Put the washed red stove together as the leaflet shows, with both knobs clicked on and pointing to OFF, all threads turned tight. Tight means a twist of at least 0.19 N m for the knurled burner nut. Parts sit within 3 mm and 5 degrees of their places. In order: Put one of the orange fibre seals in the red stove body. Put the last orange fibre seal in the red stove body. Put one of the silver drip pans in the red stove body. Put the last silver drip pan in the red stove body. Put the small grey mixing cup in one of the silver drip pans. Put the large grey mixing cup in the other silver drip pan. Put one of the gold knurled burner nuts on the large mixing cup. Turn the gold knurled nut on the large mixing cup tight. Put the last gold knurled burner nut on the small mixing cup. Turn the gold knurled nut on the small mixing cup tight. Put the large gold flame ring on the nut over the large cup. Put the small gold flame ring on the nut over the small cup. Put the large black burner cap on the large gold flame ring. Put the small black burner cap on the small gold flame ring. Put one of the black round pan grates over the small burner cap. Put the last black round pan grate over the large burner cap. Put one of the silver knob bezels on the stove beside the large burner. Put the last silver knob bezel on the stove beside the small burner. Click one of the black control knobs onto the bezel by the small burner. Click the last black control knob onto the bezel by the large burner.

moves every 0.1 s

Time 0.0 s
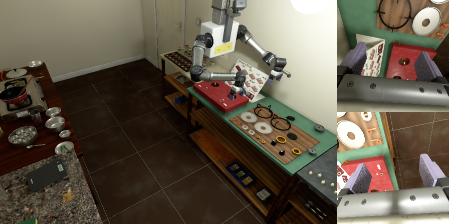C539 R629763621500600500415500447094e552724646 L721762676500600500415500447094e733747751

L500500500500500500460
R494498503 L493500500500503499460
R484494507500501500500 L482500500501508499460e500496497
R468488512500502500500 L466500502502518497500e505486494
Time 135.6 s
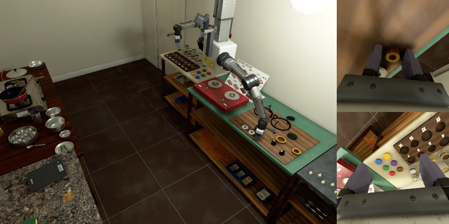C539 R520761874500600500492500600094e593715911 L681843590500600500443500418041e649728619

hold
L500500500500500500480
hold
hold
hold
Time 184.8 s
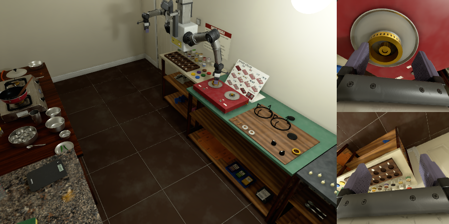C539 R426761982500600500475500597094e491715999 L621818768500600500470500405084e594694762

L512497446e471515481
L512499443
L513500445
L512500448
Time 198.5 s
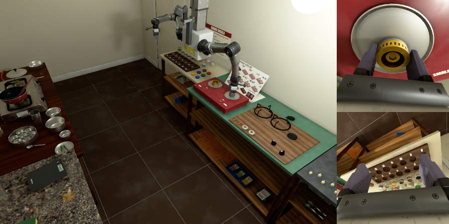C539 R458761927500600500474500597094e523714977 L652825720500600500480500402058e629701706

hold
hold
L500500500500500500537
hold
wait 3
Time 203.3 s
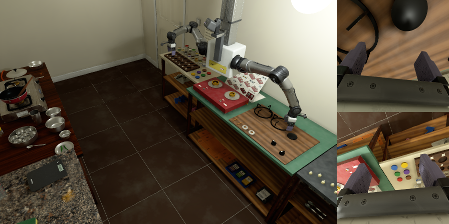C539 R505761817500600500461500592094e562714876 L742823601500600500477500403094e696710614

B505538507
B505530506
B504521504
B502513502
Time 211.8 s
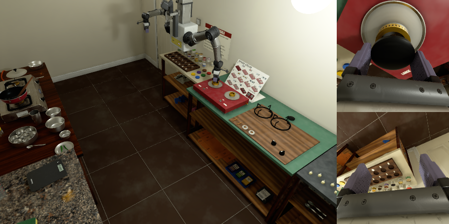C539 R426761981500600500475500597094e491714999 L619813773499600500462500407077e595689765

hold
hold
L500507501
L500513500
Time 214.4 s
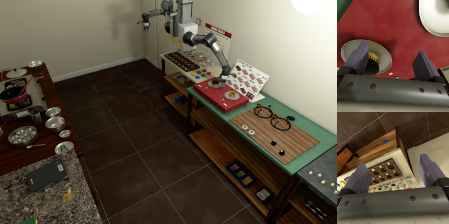C539 R426761981500600500475500597094e491714999 L637814749499600501471500404087e589701756

L533501453499493500500
L531501456499494499500
L524500466499496499500
L516501476
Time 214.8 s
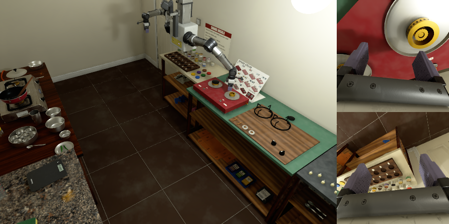C539 R426761981500600500475500597094e491714999 L648814733500600500478500402087e591712753

L508501488499499500500
hold
hold
hold
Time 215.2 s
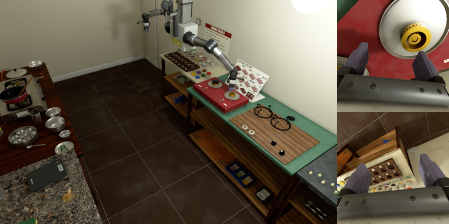C539 R426761981500600500475500597094e491714999 L649815731500600500479500402087e592714753

B500502501
B500507502
B500514505
B500523508
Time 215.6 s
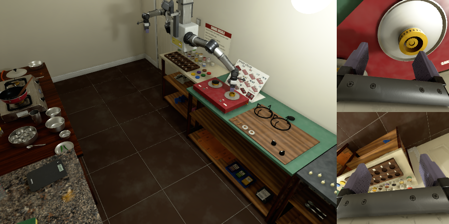C539 R426761979500600500474500597094e492714999 L651815730500600500479500402087e595714751

B500530511
B500537513
B501544515
B502550517
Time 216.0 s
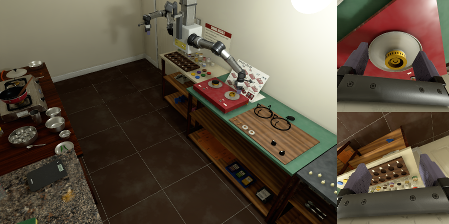C539 R431761962500600500471500596094e494714999 L665815722500600500483500401087e608714741

B502556519
B503561521
B504565522
B505568524
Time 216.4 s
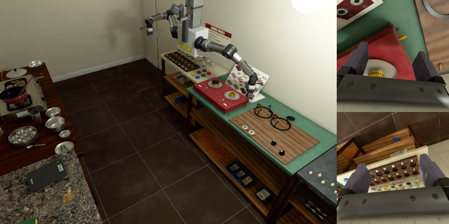C539 R440761933500600500465500594094e500714989 L688815707500600500489500401087e629714724

B507571525
B509573525
B510574525
B511573525
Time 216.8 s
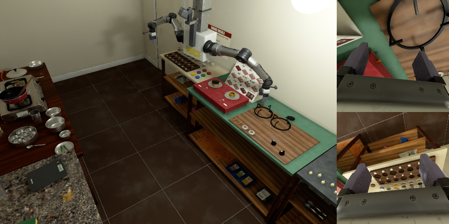C539 R452761893500600500457500590094e507714958 L718815689500600500497500400087e655714703

B512572526
B514570525
L500500500 B515568524
B515565523
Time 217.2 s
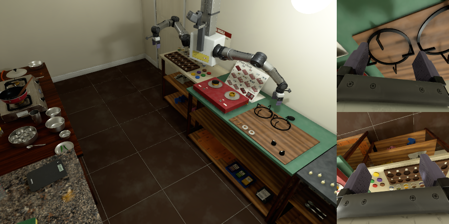C539 R462761863500600500452500588094e513714927 L740815675500600500503500400087e680714683

B514560522
B514555520
B514549517
B514543515
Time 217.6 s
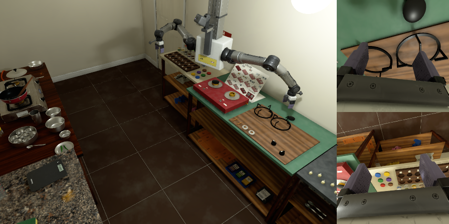C539 R473761832500600500446500584094e519714901 L763815663500600500510500400087e700714668

B512537514
B509531512
B507523509
B506516505
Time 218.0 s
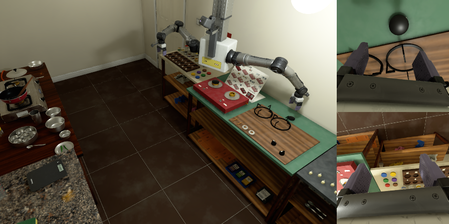C539 R478761818500600500444500583094e523714886 L773814657500600500513500401087e712714660

B503508503
hold
hold
hold
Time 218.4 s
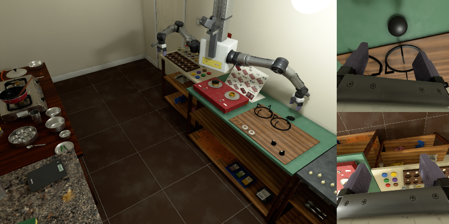C539 R479761816500600500443500582094e523714884 L774815657500600500513500401087e713714658

hold
hold
hold
hold
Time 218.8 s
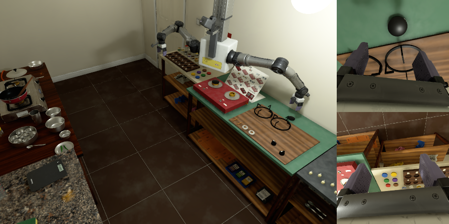C539 R479761815500600500443500582094e523714884 L774815657500600500513500401087e713714658

hold
hold
L502510498500500500490
L503522496
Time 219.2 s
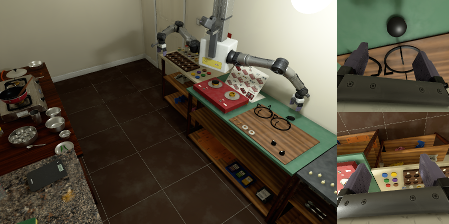C539 R479761815500600500443500582094e523714884 L775816656500600500513500401087e714715658

L503532496
L503536496
L503538496
L503538496
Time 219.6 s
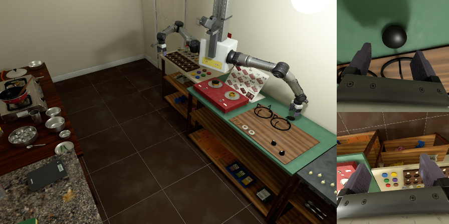C539 R479761815500600500443500582094e523714884 L776832654500600500513500401077e719726662

L502537497
L501534499
L500525499
L500515500
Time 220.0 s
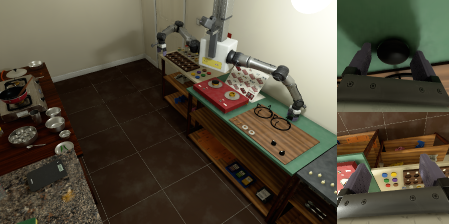C539 R479761815500600500443500582094e523714884 L776844654500600500513500401077e725736667

L501506499
hold
L500500500
hold
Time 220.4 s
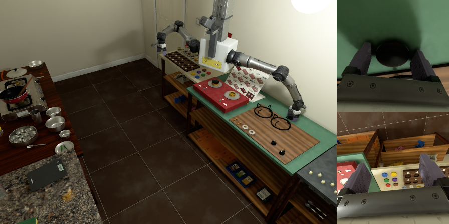C539 R479761815500600500443500582094e523714884 L777846654500600500513500401077e726737668

L500500500500500500477
hold
hold
hold
hold
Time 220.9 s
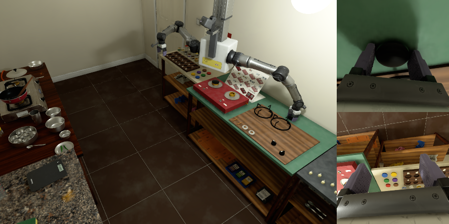C539 R479761815500600500443500582094e523714884 L777846654500600500513500401061e726737668

hold
L500499500
L500491500
L499479500500500500494
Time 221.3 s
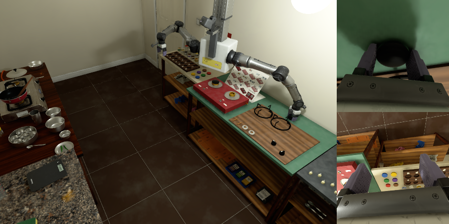C539 R479761815500600500443500582094e523714884 L777845654500600500513500401059e725736667

L498462500
L494451501
L477451506
L458460513
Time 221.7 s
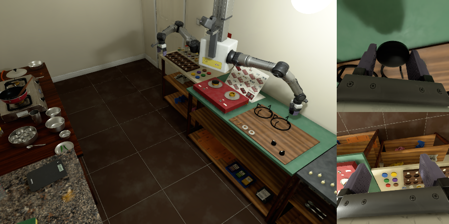C539 R479761815500600500443500582094e523714884 L773827655500600499513499401059e716721659

L445472518
L440481520
L438487520e483458504
L437491520e490461511
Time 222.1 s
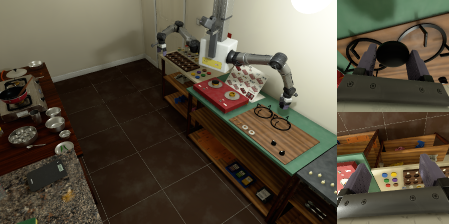C539 R479761815500600500443500582094e523714884 L752818661501600499513499401059e706701657

L437493519e498465518
L439494519e506470524
L450495515e509478522
L461497512e499489507
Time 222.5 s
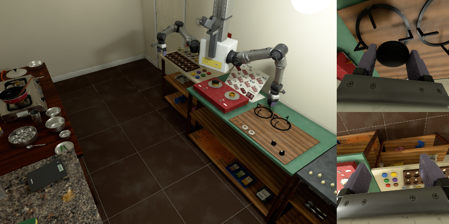C539 R479761815500600500443500582094e523714884 L725815670500600500514499401059e708688666

L468497510e481497487
L469498510e473501478
L471498509
L474498508
